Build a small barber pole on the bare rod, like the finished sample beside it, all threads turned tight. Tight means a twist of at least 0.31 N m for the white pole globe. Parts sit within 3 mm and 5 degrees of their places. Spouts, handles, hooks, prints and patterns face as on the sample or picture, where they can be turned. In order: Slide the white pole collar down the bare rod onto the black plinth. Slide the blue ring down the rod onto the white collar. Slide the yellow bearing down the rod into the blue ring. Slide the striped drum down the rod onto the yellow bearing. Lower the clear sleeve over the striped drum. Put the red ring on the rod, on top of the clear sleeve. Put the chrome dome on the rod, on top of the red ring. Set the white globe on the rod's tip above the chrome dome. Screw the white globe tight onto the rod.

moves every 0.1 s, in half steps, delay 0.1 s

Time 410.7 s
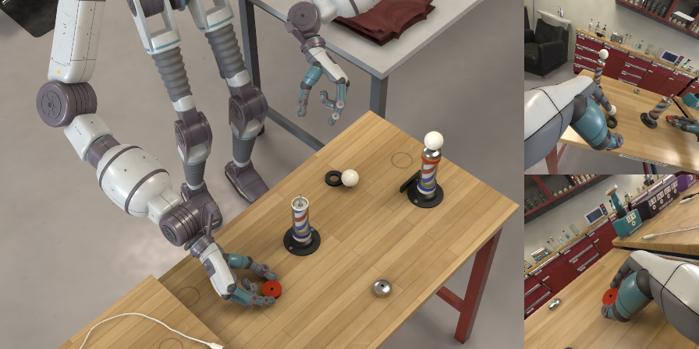C550 R483887486588547494493501400025t522526654i522588655m509554593e358838596 L516855593467564431410500543039t522483654i521402655m509446593e599777693

Rt500506499m500499496
Rt500507499i501494499
Rm500500496
Rm500500496
hold
Rt499506499m500500496
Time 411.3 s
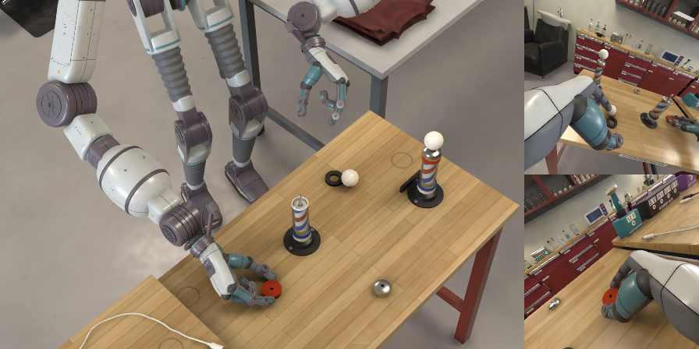C550 R483887486588547494493501400024t522526653i523587655m509554587e358838596 L516855593467564431410500543039t522483654i521402655m509446593e599777693

hold
hold
R497500508500496500500m500501497
R488500519500492500500
R477500533500488500500
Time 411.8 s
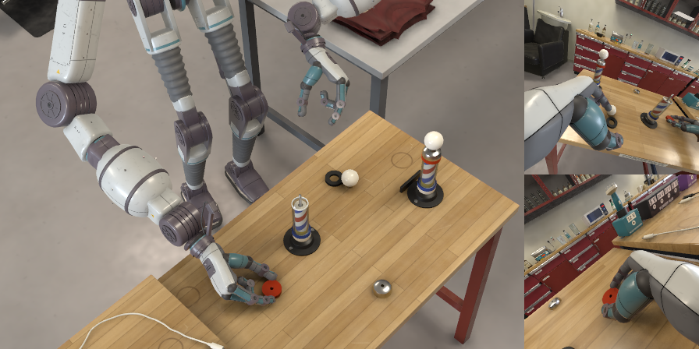C550 R483887486588547495493502400024t522526653i523587655m509554583e357837595 L516855593467564431410500543039t522483654i521402655m509446593e599777693

R470500545500482500500
R467500550500478500500
R466500552500478500500
R466500552500478500500
R466500552501476498500
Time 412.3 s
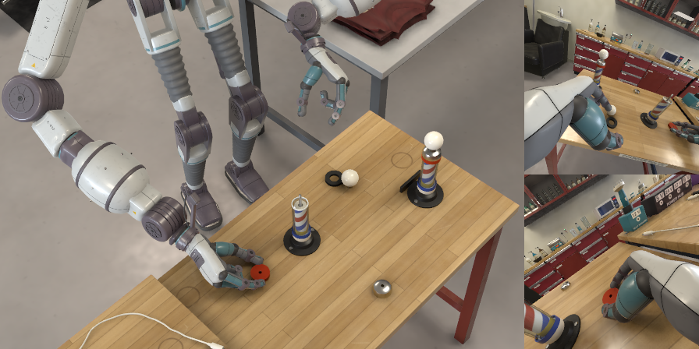C550 R475887499588547508509501400024t522527653i523587655m509555581e341823587 L516855593467564431410500543039t522483654i521402655m509446593e599777693

R464500550503476500500
R463500552502476501500
R466500555500476500500
R466500552500478500500
R470500545500478500500
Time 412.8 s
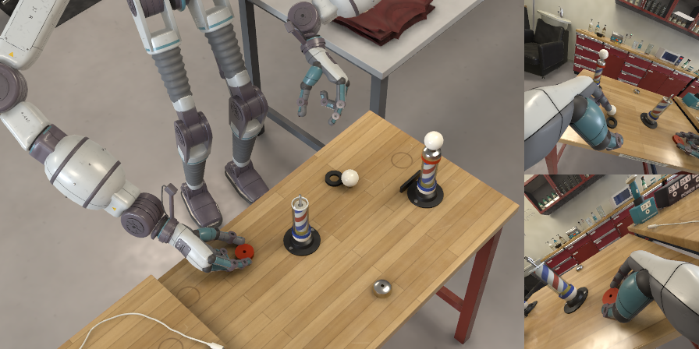C550 R466887512585547524527501404024t522527653i523588655m509555581e330802574 L516855593467564431410500543039t522483654i521402655m509446593e599777693

R474500543502480501500
R477500540502482501500
R476500537500484500500
R481500531501486498500
R487500523500488500500
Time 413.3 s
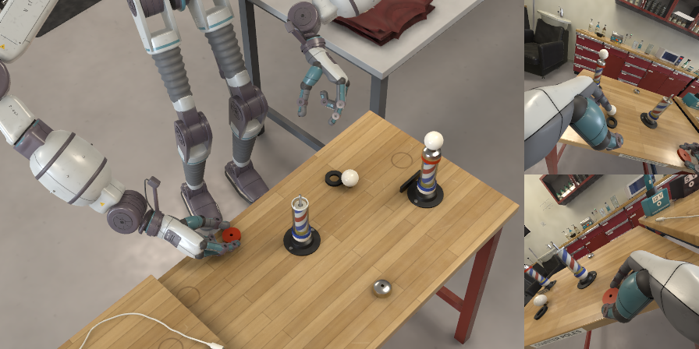C550 R458887526579547539543501410024t522527653i523588655m509555581e327791569 L516855593467564431410500543039t522483654i521402655m509446593e599777693

R493500512
hold
hold
hold
hold
hold
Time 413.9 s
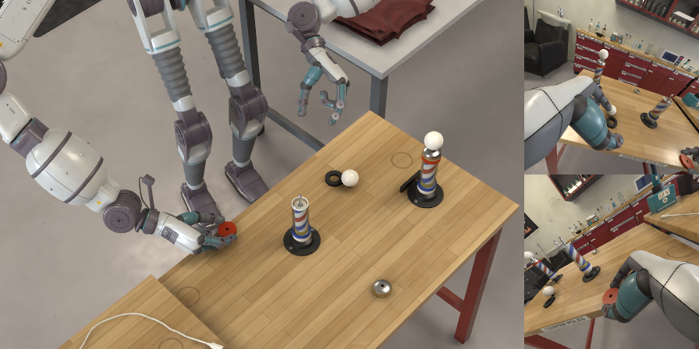C550 R456887529577547543548501412024t522527653i523588655m509555581e327788568 L516855593467564431410500543039t522483654i521402655m509446593e599777693

R503502500
hold
R501500498
hold
Rt501506499
Rt501504499i500495499
Rt500501500i500498500
Rt499500500i500501500
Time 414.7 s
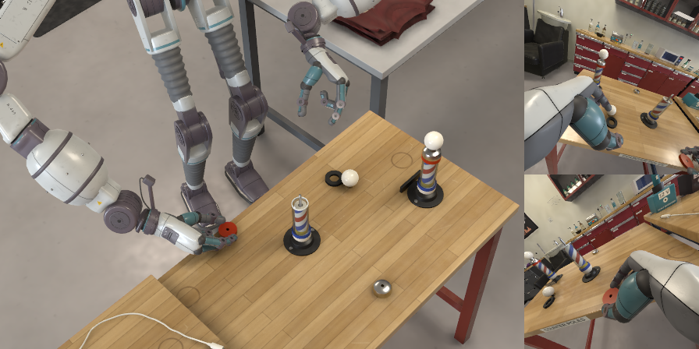C550 R456887529577547543548502412024t522527653i523588655m509555581e327789568 L516855593467564431410500543039t522483654i521402655m509446593e599777693

Rt499500500
Rt500499500i500501500
Ri500501500
Rt500497500i500503500
Rt500494500i499508500m500499504
Ri499509499m500500507
Rt500498500i499508499m500499509
Ri499505499m500500507
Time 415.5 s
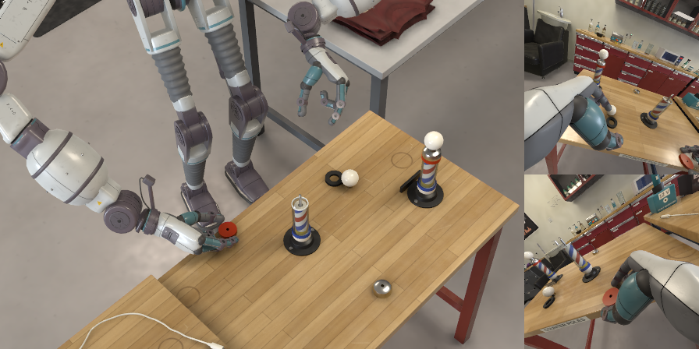C550 R456887529577547543548501412035t522520653i522596654m509554586e327789568 L516855593467564431410500543039t522483654i521402655m509446593e599777693

Rm500500505
Ri499501500
Ri499500501m500500502
Ri499499501
Ri499499501
Ri499498500
R500504500496500499500
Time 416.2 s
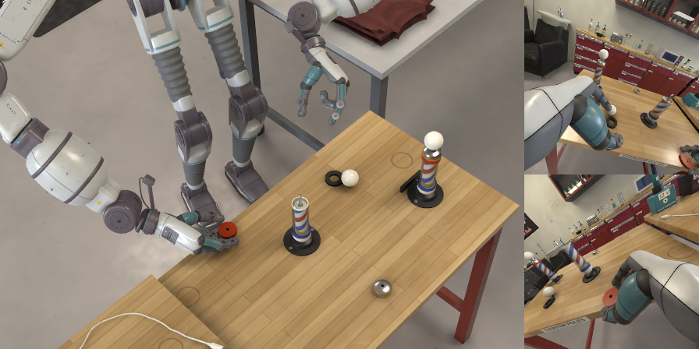C550 R456887529577547543548501412035t522520653i521598655m509554593e327789568 L516855593467564431410500543039t522483654i521402655m509446593e599777693

R500506500491500498500
R500506500490500500500i500498500
R500506500490500500500
R499504502493500500500
hold
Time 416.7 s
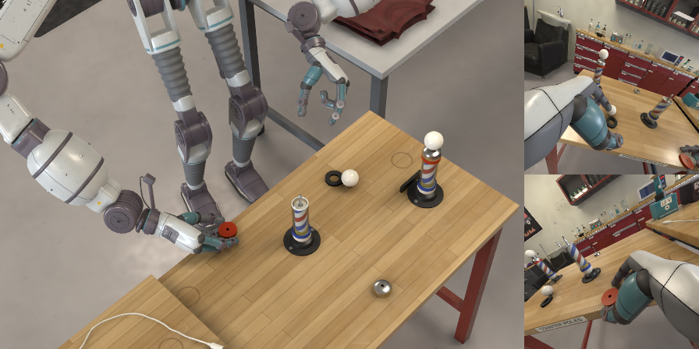C550 R456888528578549539548493413034t522520653i521596655m509554593e326791570 L516855593467564431410500543039t522483654i521402655m509446593e599777693

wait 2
Rt500503500i500496500
Rt500504500i501494500
Rt500504500
Rt500504500i501494500
Rt500503500i500494500
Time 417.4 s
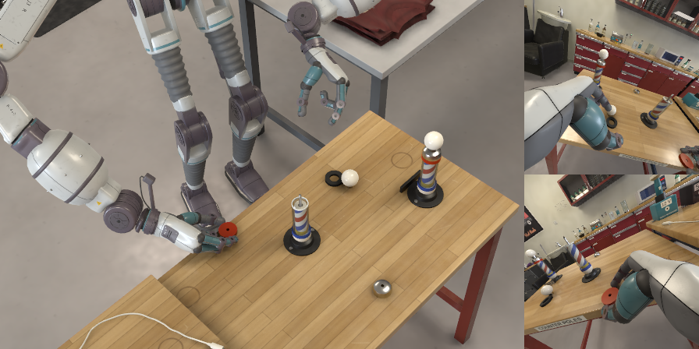C550 R456888528578549539548493413029t522524653i522592655m509554593e326792571 L516855593467564431410500543039t522483654i521402655m509446593e599777693

Rt500503500i500494500
Rt500499500i500498499
Rt500503500i500495499m500500499
Rt500507499i500492498m500500496
Rt500510498i500491498
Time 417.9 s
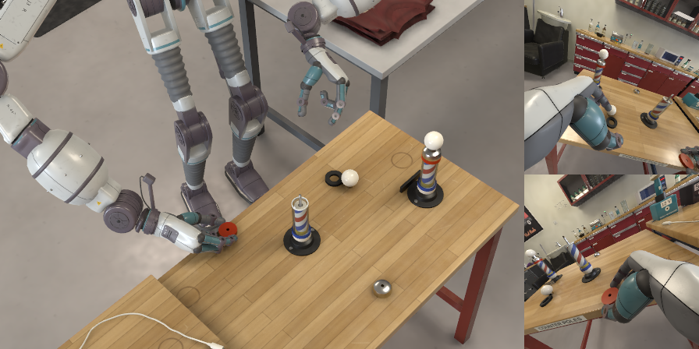C550 R456888528578549539548493413026t522525653i523589655m509554593e326792571 L516855593467564431410500543039t522483654i521402655m509446593e599777693

Rm500500496
Rt500510498i501490498m500500496
Rt501509499m500500496
Rm500500496
Rm500500496
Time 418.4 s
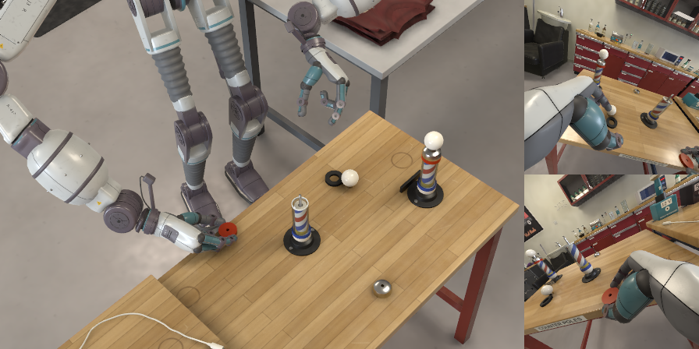C550 R456888528578549539548493413024t521527653i522588654m509554586e326792571 L516855593467564431410500543039t522483654i521402655m509446593e599777693

hold
Rm500500496
R500500500
R500494500
R502488497m500502498
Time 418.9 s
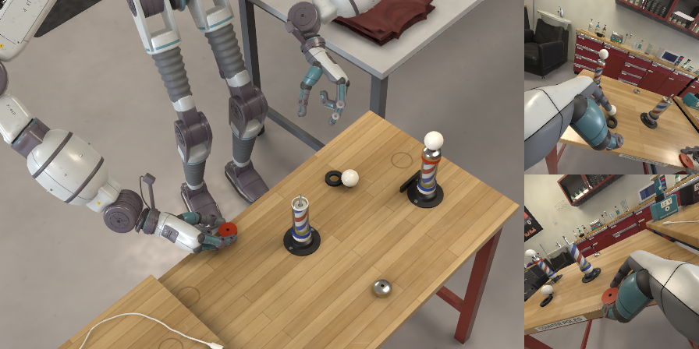C550 R456888529578549539548493413024t521526653i522588654m509554580e326792571 L516855593467564431410500543039t522483654i521402655m509446593e599777693

R508482493
R513480487
R520480480
R520486480
R510494490
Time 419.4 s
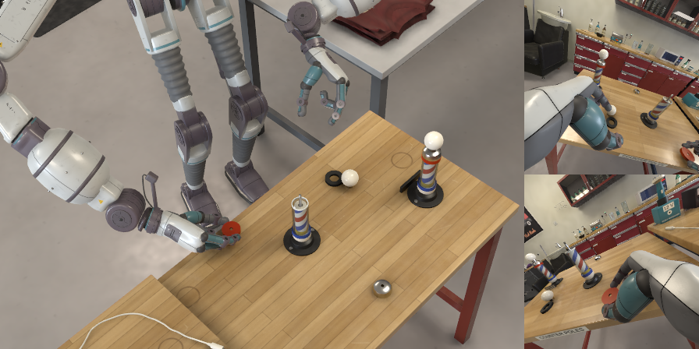C550 R459883525578549539548493413025t521526653i522587654m509556578e326790569 L516855593467564431410500543039t522483654i521402655m509446593e599777693

hold
hold
hold
hold
R501490498
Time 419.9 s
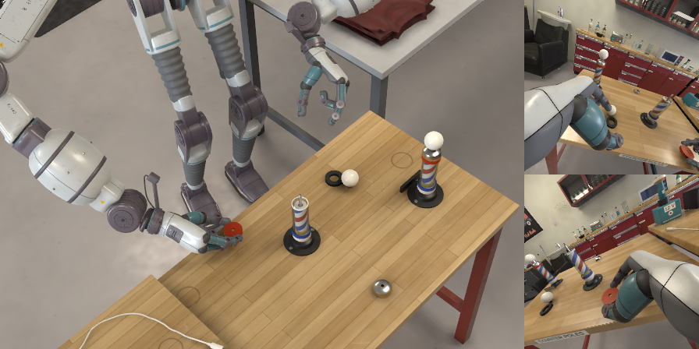C550 R460883525578549539548493413025t521526653i522587654m509556578e327789568 L516855593467564431410500543039t522483654i521402655m509446593e599777693

R503474500500504500500
R507452500500510500500
R515440504500514500500
R517446501500516500500
R519460502500514500500
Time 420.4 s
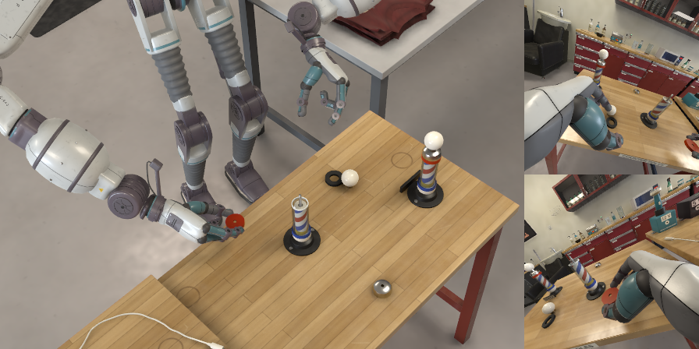C550 R462872524581550533541493409025t521526653i522587654m509556578e322788572 L516855593467564431410500543039t522483654i521402655m509446593e599777693

R519466502500512500500
R517466501500512500500
R516468502498512499500
R522464501498514499500
R530456500500520500500e519606590
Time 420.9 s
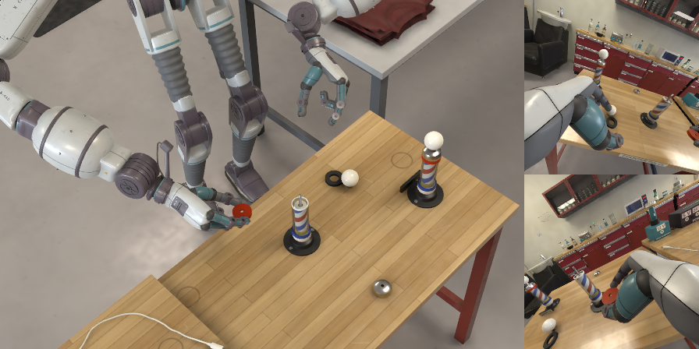C550 R467863524583550523530493405025t521526653i522587654m509556578e318800585 L516855593467564431410500543039t522483654i521402655m509446593e599777693

R536450500501524498500e534608587
R544446498498526499500e553604576
R560440498498530499500e574602561
R574434499498536499500e596594543
R582440498498538499500e612586528
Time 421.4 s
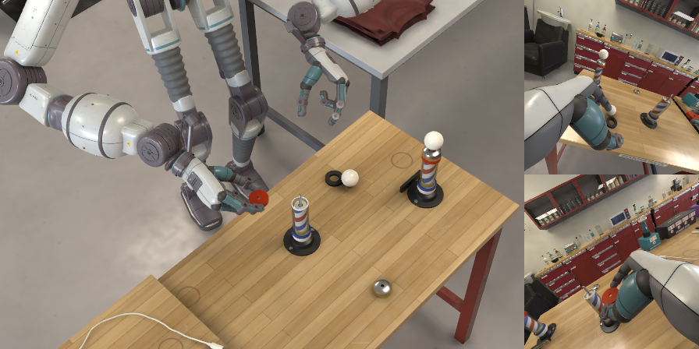C550 R477850523586550506511494401025t521526653i522587654m509556578e328827604 L516855593467564431410500543039t522483654i521402655m509446593e599777693

R586450496498536499500e633588531
R585466497500532500500e645584538
R577482501500526500500
R557496501498518499500e606550543
R533506503498512499500e571534539
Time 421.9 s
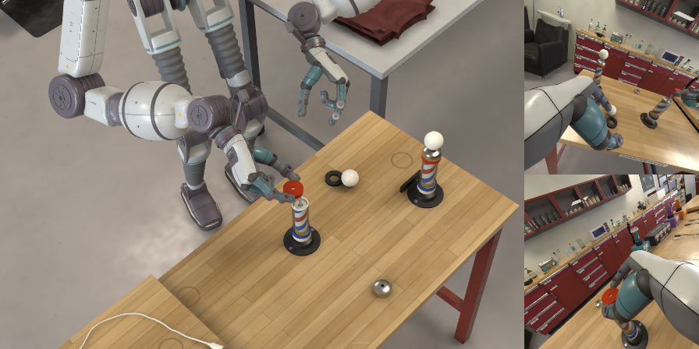C550 R499839522584550479479494402025t521526653i522587654m509556578e360847614 L516855593467564431410500543039t522483654i521402655m509446593e599777693

R514504501e535516524
hold
hold
R502502501
hold
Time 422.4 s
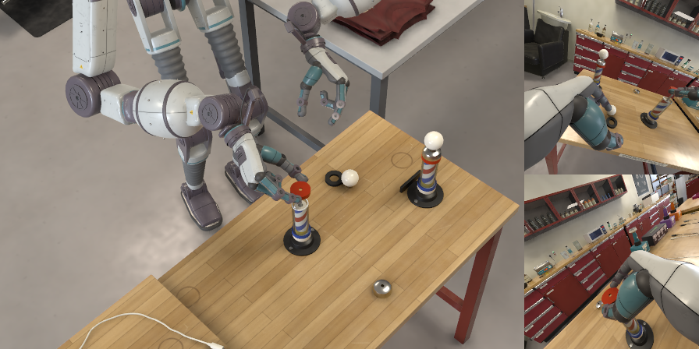C550 R501840521583549475475494403025t521526653i522587654m509556578e369852619 L516855593467564431410500543039t522483654i521402655m509446593e599777693

hold
R500504500
R498512499
R497518500
R497518500
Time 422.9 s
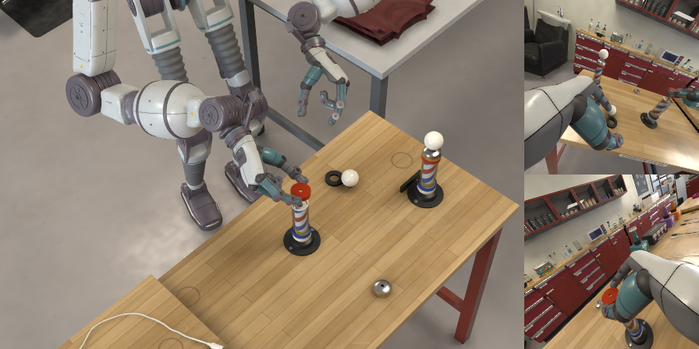C550 R501842521583549475475494403025t521526653i522587654m509556578e369852620 L516855593467564431410500543039t522483654i521402655m509446593e599777693

R500524500
R501534498
R500534500
R500526500e498502506
R500520500
